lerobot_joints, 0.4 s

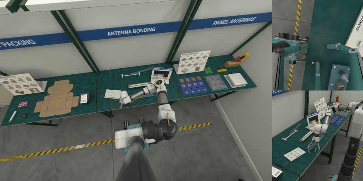R joints 73 18 -113 114 61 -60 125, 381 117 20, -4 21 -98, 93 -35 -11, 69, tips 0 -41 199, 35 21 199, -35 21 199. Torso joints 457. Base. Camera 39 -14 1160, 41 -6 -91, -16 -99 0
{"j1.pos": 73.1, "j2.pos": 17.6, "j3.pos": -112.8, "j4.pos": 113.9, "j5.pos": 61.4, "j6.pos": -60.4, "j7.pos": 125.3, "grip.pos": 39, "thumb_x.pos": 0.0, "thumb_y.pos": -41.0, "thumb_z.pos": 199.2, "index_x.pos": 35.3, "index_y.pos": 20.7, "index_z.pos": 199.5, "middle_x.pos": -34.8, "middle_y.pos": 21.0, "middle_z.pos": 199.0, "t1.pos": 457.0, "forward.pos": 0.0, "left.pos": 0.0, "turn_left.pos": 0.0}

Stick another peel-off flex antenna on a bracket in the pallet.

{"j1.pos": 73.0, "j2.pos": 17.9, "j3.pos": -113.2, "j4.pos": 115.0, "j5.pos": 59.8, "j6.pos": -60.6, "j7.pos": 129.3, "grip.pos": 40, "thumb_x.pos": 0.0, "thumb_y.pos": -41.2, "thumb_z.pos": 199.2, "index_x.pos": 35.5, "index_y.pos": 20.9, "index_z.pos": 199.5, "middle_x.pos": -36.7, "middle_y.pos": 20.0, "middle_z.pos": 200.1, "t1.pos": 457.5, "forward.pos": 0.1, "left.pos": 0.1, "turn_left.pos": 0.0}
